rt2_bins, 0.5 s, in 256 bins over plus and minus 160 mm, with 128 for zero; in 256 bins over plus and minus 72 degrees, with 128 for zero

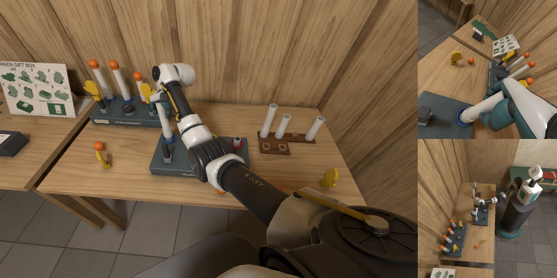R 670 -100 226, 2 2 -100, 71 71 3, 26, tips 15 26 124, 21 66 125, 4 68 125, -12 61 122, -28 64 109. Base. Head -25 48. Camera 66 -36 721, 60 -28 -75, -42 -91 0

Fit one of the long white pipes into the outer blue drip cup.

0 126 127 112 127 128 128 224 128 128 128 128 128 128 128 128 128 128 128 128 128 128 128 128 128 128 128 128
